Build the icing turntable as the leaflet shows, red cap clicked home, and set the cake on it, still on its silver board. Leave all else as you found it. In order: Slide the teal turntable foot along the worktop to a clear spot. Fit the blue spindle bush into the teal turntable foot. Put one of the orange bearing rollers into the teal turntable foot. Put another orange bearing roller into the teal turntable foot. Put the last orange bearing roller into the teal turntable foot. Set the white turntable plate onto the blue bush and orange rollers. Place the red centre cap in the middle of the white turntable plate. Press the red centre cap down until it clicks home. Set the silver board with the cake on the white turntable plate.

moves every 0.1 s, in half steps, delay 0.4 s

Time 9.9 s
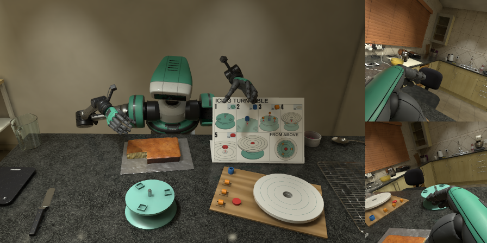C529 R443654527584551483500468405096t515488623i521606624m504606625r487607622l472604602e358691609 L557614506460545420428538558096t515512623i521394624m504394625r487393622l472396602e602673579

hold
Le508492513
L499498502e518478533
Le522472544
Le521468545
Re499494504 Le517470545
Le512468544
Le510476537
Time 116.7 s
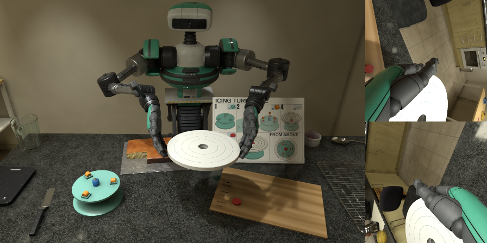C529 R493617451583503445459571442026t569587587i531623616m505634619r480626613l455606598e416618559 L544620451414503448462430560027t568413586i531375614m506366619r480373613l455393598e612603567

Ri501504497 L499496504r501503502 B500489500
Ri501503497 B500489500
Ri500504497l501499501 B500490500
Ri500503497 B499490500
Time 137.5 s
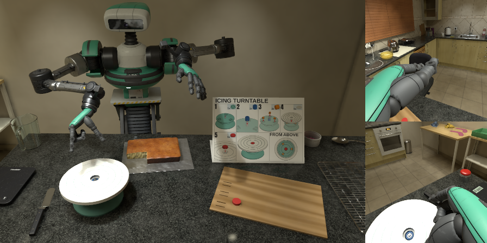C529 R423640465538579451421500438072t515488623i515606624m506544574r490540566l479539560e356610546 L510601482470574440434529569027t568413586i531375614m506366619r480374613l455393598e563585596

B514571537
B513569536
B513567535
B512562533
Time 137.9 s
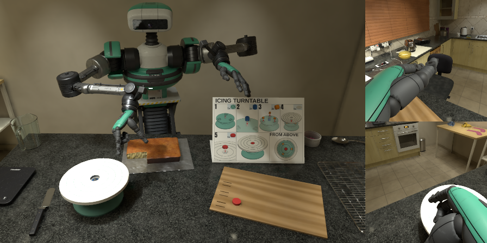C529 R467640463543579455428500431072t515488623i515606624m506544574r490540566l479539560e393610536 L552601489476574438427529562027t568413586i531375614m506366619r480374613l455393598e594585608

B511555529
B510547525
B509540521
B507531517
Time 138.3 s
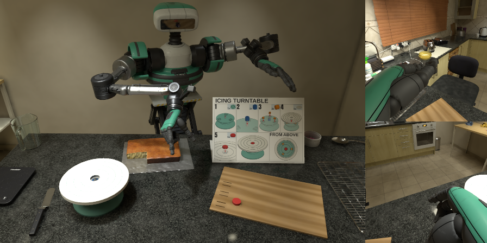C529 R517640466547579460436499423072t515488623i515606624m506544574r490540566l479539560e430610531 L599601501483574435420528554027t568413586i531375614m506366619r480374613l455393598e623585622

B504521511
B502511506
hold
hold
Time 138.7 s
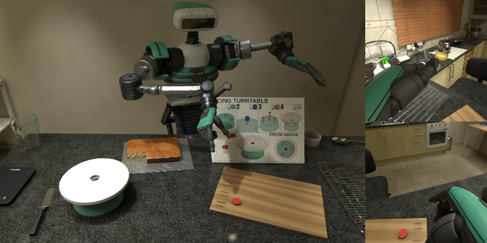C529 R543640470549579463441499420072t515488623i515606624m506544574r490540566l479539560e453610529 L621601510486574434417528549027t568413586i531375614m506366619r480374613l455393598e640585632

hold
hold
hold
hold
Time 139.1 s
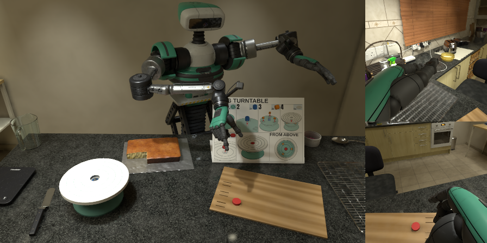C529 R549640471550579464442499419072t515488623i515606624m506544574r490540566l479539560e457610529 L627601512488574434417528548027t568413586i531375614m506366619r480374613l455393598e642585634

hold
hold
R498502499t500501500
R502510494t500506502i500494502
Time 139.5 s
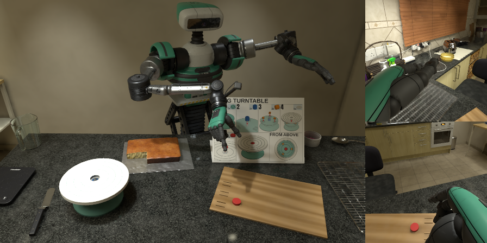C529 R548640471550579464442500419072t515488623i515606624m506544574r490540566l479539560e457610529 L627601512488574434417529548027t568413586i531375614m506366619r480374613l455393598e642585634

R505522486502498501500t500511501i500489501
R507544473502498504500t500514500i500488501
R510564463502498504500t500511498i500489496
R513582452504498505500t500509493i500489489
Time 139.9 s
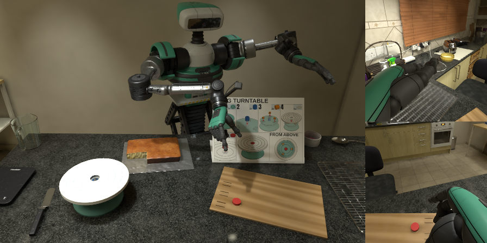C529 R548641471550579464442500419071t515489623i515605624m506544574r490540566l479539560e457610529 L626601512488574434417529548027t568413586i531375614m506366619r480374613l455393598e642585634

R515588446504496505500t500511487i501487483e538524499
R516592445504496505500t501511486i500493490e546524499 Li501497497
R515590446504498505500t500504499i500497499m500500499r500500499l500500499e550528502
R515590449504498505500t500501496i500500497m500499500e555530506
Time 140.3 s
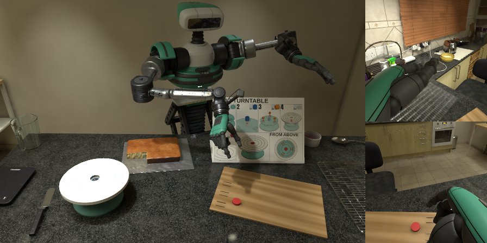C529 R550651465549580466443500418047t515504623i515589623m506544574r490540566l479539560e461615529 L627601512488574434417529548027t568413586i531375614m506366619r480374613l455393598e642585634

R514586453502498504500t500504495i501496495m500500499 Li500497497
R512576464500498503500t500510492i501492494m500500497r500500498l500500498
R508562476500498503500t499499499i500499499m500501500r500500501l501500500 Li500497497
R502540487t500497500i500503501m500500501r500500501l500500501
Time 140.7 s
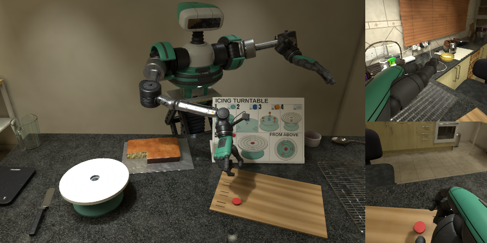C529 R553670454546583470445500417032t516514613i516579612m506544574r490540566l479539560e472620530 L627601512488574434417529548027t568413586i532375614m506366619r480374613l455393598e642585634

R501524496i499505501m500500502
hold
hold
hold
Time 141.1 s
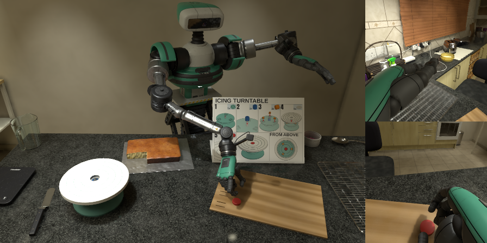C529 R555684447545585472446500416025t515519607i516574607m506544573r490540565l479539559e480626532 L627601512488574434417529548027t568413586i531375614m506366619r480374613l455393598e642585634

R498504496t500501499i500498500
R495510494
R492516491
R492520491
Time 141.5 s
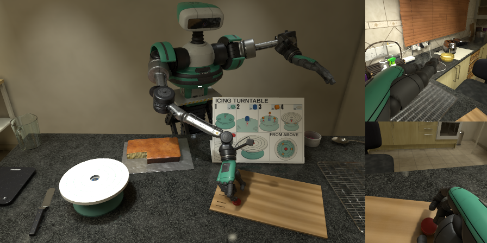C529 R555686447545585471446500416029t516516607i516578607m506544574r490540566l478539560e481626532 L627601512488574434417529548027t568413586i531375614m506366619r480374613l455393598e642585634

R495524494
R498524499t500503500i500498500
R500518500t500502500
R500512500t500504499i500496499m500500498r500500498l501500498
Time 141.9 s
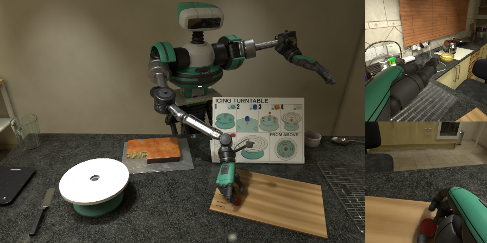C529 R554689445544585471446500416027t516517606i516576607m506544574r490540566l478539560e482627532 L627601512488574434417529548027t568413586i531375614m506366619r480374613l455393598e642585634

R500506500t501501500i500500501m500500501r501500500l501500500
Rt500501500i500498500m500499500r500500499l501500500
Ri500499501m500500501r500500501l500500501
Ri500498499
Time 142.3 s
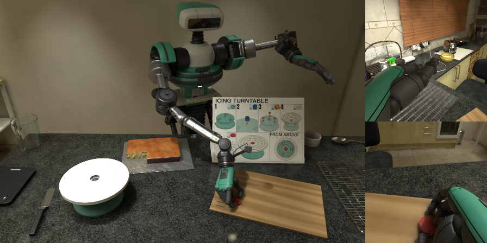C529 R554693445545585471446500416024t516520606i516574607m506544574r490540566l478539559e484629533 L627601512488574434417529548027t568413586i531375614m506366619r480374613l455393598e642585634

Rt501503500i501495499m500500498r500500499l500500499
Rt501504500i500495500m501500500r500500501l501500500
Rt501504500i500496501m500500501r500500501
Rt500503500i500496501m500500501r500500501l500500501
Rt500499500i500499500
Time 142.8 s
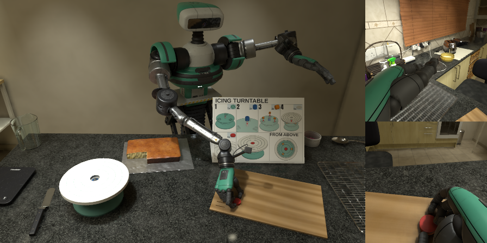C529 R554694445544585471446500416021t516521606i517571607m506544574r490540566l479539559e484629534 L627601512488574434417529548027t568413586i531375614m506366619r480374613l455393598e642585634

Rt500501499i501497498m500500498r500500498l500500498
R500502500501500498500t500504498i501496497m500500497r500500497
Rm500500497r500500497l501500497
Rt500505499i500495499m500500497r500500497l501500497
Rm500500497r500500497
Rt500505499i501493499m500500497r500500497l500500498
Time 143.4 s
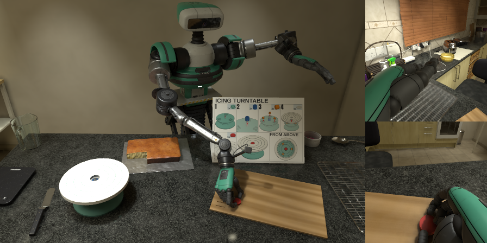C529 R554694445545585471446500416016t517524606i518567607m506543573r490540565l479539559e484629534 L627601512488574434417529548027t568413586i531375614m506366619r480374613l455393598e642585634

Ri501493498m500500497r500500497l500500498
R500502500m500500497l500500498
R500496500m500500497r500501497l500501498
R500486500500502500500
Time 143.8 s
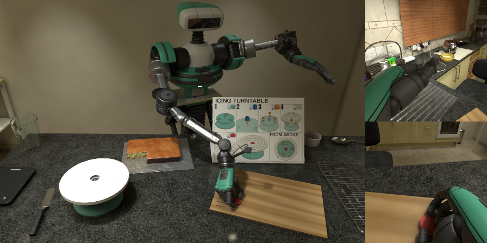C529 R554693445545585472446500416014t517526606i517567607m506543569r490540561l479539556e484629533 L627601512488574434417529548027t568413586i531375614m506366619r480374613l455393598e642585634

R496470499500504500500m500501498l500501498
R490450500500508500500m500501498r499501499e480474487
R470442503500512500500e463470485
R446444505500520500500e447474488
